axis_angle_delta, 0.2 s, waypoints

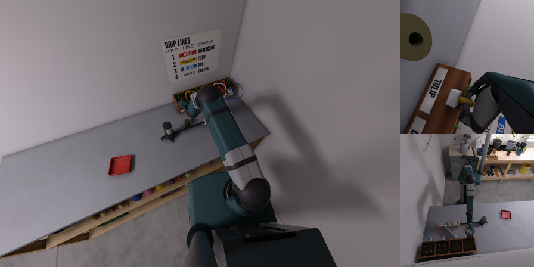R 770 189 979, 79 -34 -51, 43 90 5, 2, tips 16 34 107, 18 56 109, 7 45 63. Base. Camera 8 165 1742, 52 -5 -85, -10 -99 0

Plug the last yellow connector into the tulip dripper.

position: 0.0 0.0 0.0; gripper: 0.5; thumb: 0.0 -0.4 0.1; index: 0.0 0.3 0.0; middle: 0.0 0.0 0.0
base: 0.0 0.0 0.0
